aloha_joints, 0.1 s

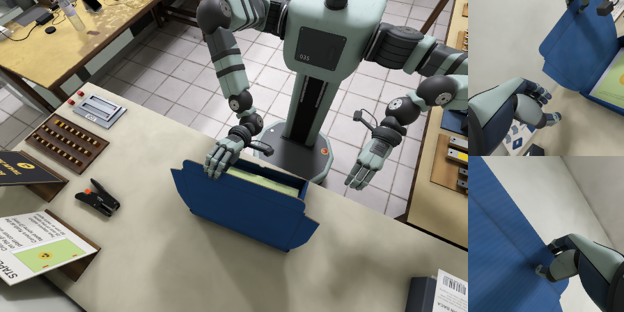R joints 121 10 36 99 -4 84 -41, 667 -60 1095, 95 -2 -30, 30 0 95, 18, tips 13 28 103, 18 58 105, 4 59 105, -11 58 102. L joints 105 75 92 139 58 38 -44, 487 233 1021, 46 -6 -89, -88 13 -46, 29, tips 13 -18 104, 18 -60 105, 3 -60 105, -10 -61 102. Torso joints 689. Base. Camera 832 115 1606, -39 -28 -87, -48 87 -6
[1.836, 1.305, 1.603, 2.431, 1.014, 0.656, -0.766, 0.36, 0.013, -0.018, 0.104, 0.018, -0.060, 0.105, 0.003, -0.060, 0.105, -0.010, -0.061, 0.102, 2.112, 0.171, 0.623, 1.722, -0.068, 1.467, -0.719, 0.22, 0.013, 0.028, 0.103, 0.018, 0.058, 0.105, 0.004, 0.059, 0.105, -0.011, 0.058, 0.102, 0.689, 0.000, 0.000, 0.000]

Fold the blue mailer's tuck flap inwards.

[1.767, 1.335, 1.580, 2.353, 0.809, 0.530, -1.044, 0.26, 0.013, -0.022, 0.104, 0.018, -0.055, 0.105, 0.003, -0.055, 0.105, -0.010, -0.056, 0.102, 2.108, 0.168, 0.621, 1.719, -0.068, 1.467, -0.719, 0.20, 0.014, 0.027, 0.104, 0.018, 0.055, 0.105, 0.004, 0.058, 0.105, -0.011, 0.059, 0.102, 0.689, 0.000, 0.000, 0.000]
